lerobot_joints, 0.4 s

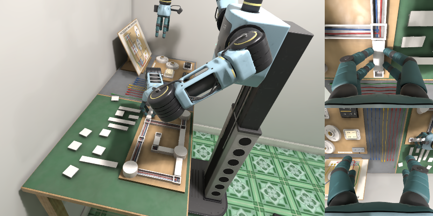R joints -17 128 26 121 -56 75 131, 391 -265 360, 0 0 -100, 0 100 0, 112, tips 19 -66 131, 19 66 131, -19 66 131, -19 -66 131. L joints 53 23 -89 97 -126 81 75, 374 34 34, 0 0 -100, 100 -2 0, 18, tips 19 17 130, 19 -18 130, -19 -18 130, -19 17 130. Torso joints 812. Base. Camera 260 776 658, 6 -79 -62, -98 -15 10
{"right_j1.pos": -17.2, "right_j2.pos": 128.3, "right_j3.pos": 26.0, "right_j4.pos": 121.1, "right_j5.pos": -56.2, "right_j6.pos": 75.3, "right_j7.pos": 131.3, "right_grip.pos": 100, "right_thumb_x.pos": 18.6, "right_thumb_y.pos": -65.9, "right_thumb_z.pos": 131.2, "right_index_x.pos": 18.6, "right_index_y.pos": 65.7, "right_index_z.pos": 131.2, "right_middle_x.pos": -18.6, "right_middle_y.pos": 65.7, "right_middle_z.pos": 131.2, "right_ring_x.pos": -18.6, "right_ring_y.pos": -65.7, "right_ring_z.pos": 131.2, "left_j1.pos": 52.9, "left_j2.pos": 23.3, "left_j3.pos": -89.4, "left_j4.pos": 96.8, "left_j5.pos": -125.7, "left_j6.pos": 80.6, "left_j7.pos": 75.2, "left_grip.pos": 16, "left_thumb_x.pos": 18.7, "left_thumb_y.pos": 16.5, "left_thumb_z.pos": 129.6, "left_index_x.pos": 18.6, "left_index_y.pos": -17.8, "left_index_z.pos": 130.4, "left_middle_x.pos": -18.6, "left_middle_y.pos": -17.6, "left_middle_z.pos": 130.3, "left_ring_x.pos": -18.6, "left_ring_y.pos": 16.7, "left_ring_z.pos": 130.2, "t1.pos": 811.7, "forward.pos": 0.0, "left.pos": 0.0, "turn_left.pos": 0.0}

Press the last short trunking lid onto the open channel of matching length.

{"right_j1.pos": -17.3, "right_j2.pos": 128.2, "right_j3.pos": 25.9, "right_j4.pos": 121.2, "right_j5.pos": -56.3, "right_j6.pos": 75.2, "right_j7.pos": 131.4, "right_grip.pos": 100, "right_thumb_x.pos": 18.6, "right_thumb_y.pos": -65.8, "right_thumb_z.pos": 131.2, "right_index_x.pos": 18.6, "right_index_y.pos": 65.7, "right_index_z.pos": 131.2, "right_middle_x.pos": -18.6, "right_middle_y.pos": 65.7, "right_middle_z.pos": 131.2, "right_ring_x.pos": -18.6, "right_ring_y.pos": -65.7, "right_ring_z.pos": 131.2, "left_j1.pos": 53.4, "left_j2.pos": 23.4, "left_j3.pos": -89.0, "left_j4.pos": 97.6, "left_j5.pos": -125.3, "left_j6.pos": 81.4, "left_j7.pos": 75.5, "left_grip.pos": 19, "left_thumb_x.pos": 18.7, "left_thumb_y.pos": 18.7, "left_thumb_z.pos": 129.8, "left_index_x.pos": 18.6, "left_index_y.pos": -20.1, "left_index_z.pos": 130.7, "left_middle_x.pos": -18.6, "left_middle_y.pos": -19.9, "left_middle_z.pos": 130.6, "left_ring_x.pos": -18.6, "left_ring_y.pos": 18.9, "left_ring_z.pos": 130.5, "t1.pos": 812.4, "forward.pos": -0.1, "left.pos": 0.1, "turn_left.pos": 0.0}
